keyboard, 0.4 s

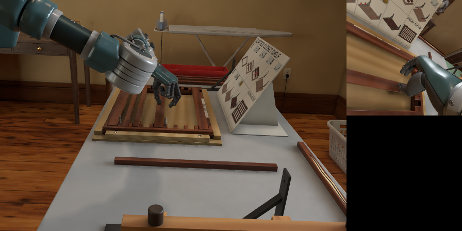R -8 386 1066, -1 100 -2, 97 0 -25, 27, tips 15 26 124, 24 67 125, 7 67 125, -10 41 65, -22 39 58. Base. Camera 464, 2 38 93, 100 -5 0

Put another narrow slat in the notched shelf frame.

> d63 f6 s88 e16 ring 0 -1 1 little 1 0 1
